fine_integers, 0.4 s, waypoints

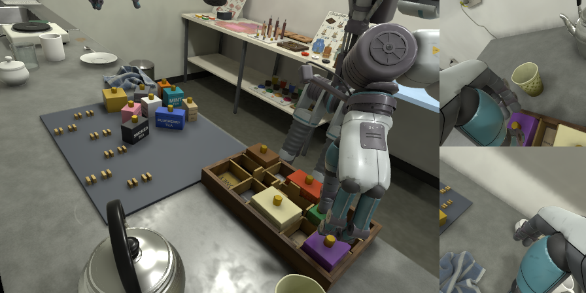R 590 -572 1163, 0 0 -100, 100 0 0, 119, tips 21 -14 152, 30 130 154, 6 130 155. L 670 380 1013, 3 -1 -100, -71 -71 -2, 27, tips 21 -34 153, 34 -82 155, 9 -82 155. Base. Camera 1030 478 1339, -57 -59 -56, -76 64 10
59046,-57163,116301,22216,22204,-2,11900,2130,-1359,15191,2994,12959,15360,575,13026,15452,66977,38027,101342,-28996,11990,-552,2723,2141,-3426,15314,3391,-8200,15488,897,-8178,15488,0,0,0

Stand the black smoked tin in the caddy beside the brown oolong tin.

59094,-57189,116269,22213,22205,0,11900,2125,-1353,15192,2996,12954,15362,572,13023,15453,69731,21689,102333,-25928,17604,-406,2725,2116,-3435,15318,3399,-8209,15450,899,-8135,15498,1,-9,0
